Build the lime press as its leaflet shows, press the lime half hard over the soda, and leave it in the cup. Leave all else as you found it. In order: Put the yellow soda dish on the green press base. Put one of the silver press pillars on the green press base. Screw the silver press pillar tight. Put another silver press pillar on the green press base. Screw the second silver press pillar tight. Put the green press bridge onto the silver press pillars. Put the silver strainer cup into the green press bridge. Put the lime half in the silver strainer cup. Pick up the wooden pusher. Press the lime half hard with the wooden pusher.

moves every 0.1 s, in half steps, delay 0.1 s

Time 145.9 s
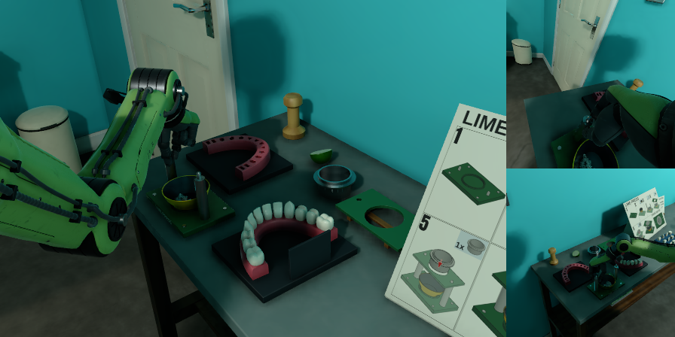C530 R449626479481598507534500594003t516534624i516558625m506545562r490543555e440590380

Rt500499500i500501500
Rt500498500i500502500
Rt501497500i500503500
Rt502497500i500503500
Rt502491500i500510499m500500502r500498504
R502498499t500490500i499510499m500499507r500499505
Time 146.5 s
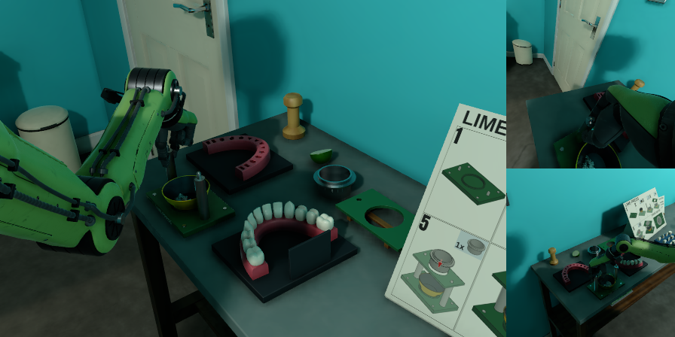C530 R448626479481598507534500594010t515529624i516563626m506545562r490543555e440590381

Rt499493500m500499505r500499505
R502500499t499498500i500503500m500499508r500499506
R500498500m500500506r500499505
R498480501m500500505r500499504
R498458501
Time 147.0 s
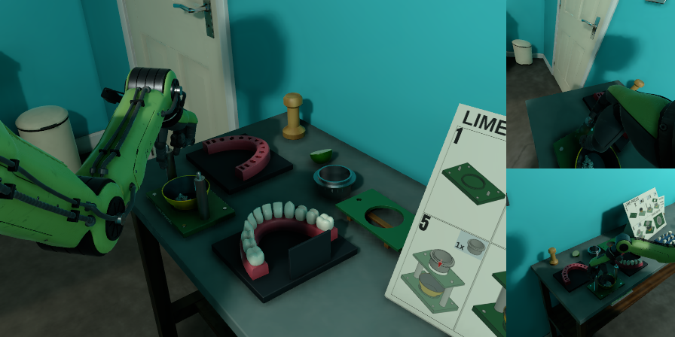C530 R448626479481598507534500594022t515521624i515573625m506543572r490541564e440590381

R500440500m500500501
R505438497m500500501r500500501
R526448490498504497500
R556464481497508495500
R578476472496514493500
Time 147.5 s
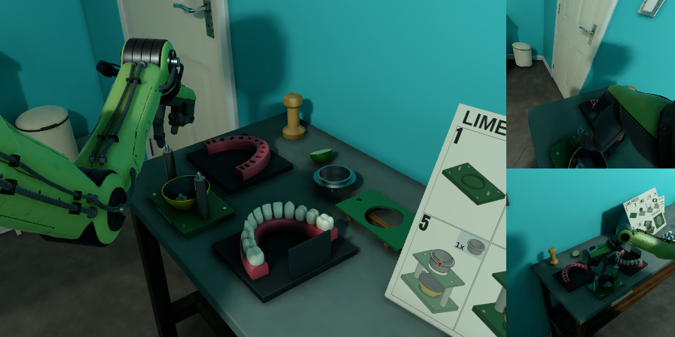C530 R450613478482598507534500594022t515521624i515573625m506543574r490540566e441588383

R592484465497520495500
R599492464497526495500
R600496463498528497500
R600500463496528497500
R600502463495528496500
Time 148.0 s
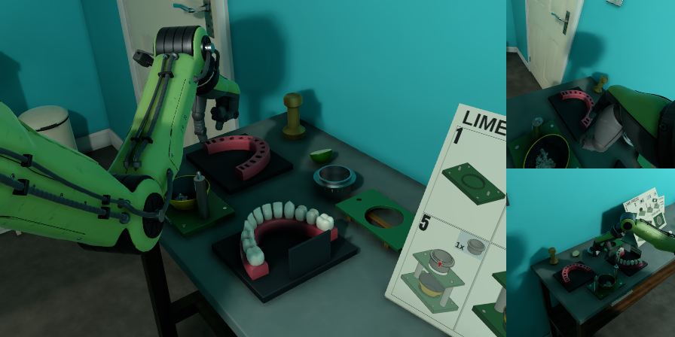C530 R473609470488599507551500586022t515521624i515573625m506543574r490540566e454589378

R602502462495528496500
R602504462497528495500
R600506463497528495500
R600510463495526496500
R601512464495526496500
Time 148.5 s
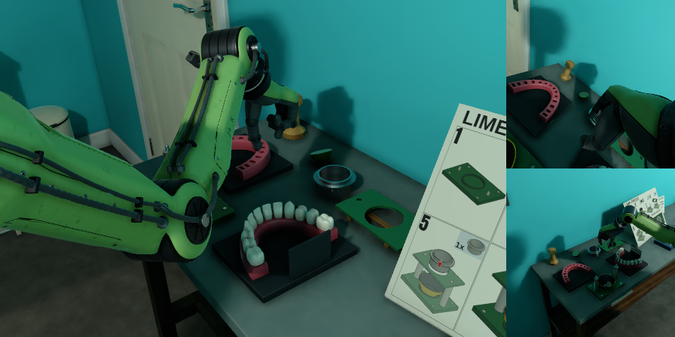C530 R499610460493600507571500570022t515521624i515573625m506543574r490540566e468588373

R600514465495524496500
R599520464494522494500
R596526463494518494500
R594534464493516495500
R591542466493512495500
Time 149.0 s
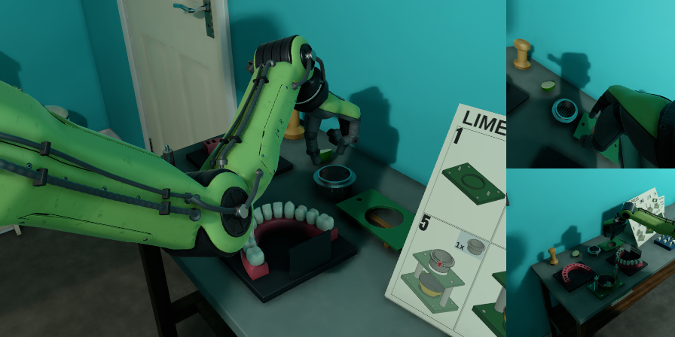C530 R525615451498600503584500554022t515521624i515573625m506543574r490540566e480583369

R579556470495510496500
R566568475499508498500
R542566481
R522554490500500500500
R509534495
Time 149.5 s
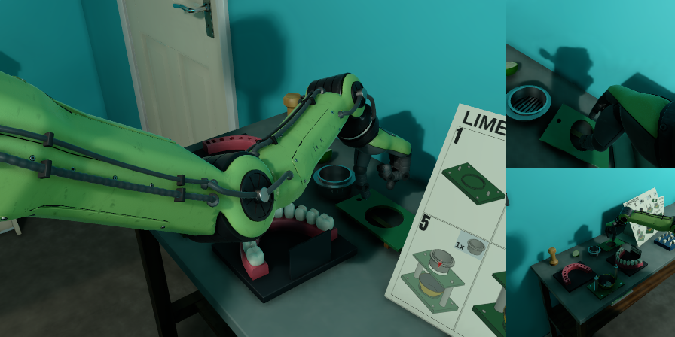C530 R544629444499600500588501547022t515521624i515573625m506543574r490540566e485578369

R503518498501498497500
hold
R499502498
R498498501500500500500
hold
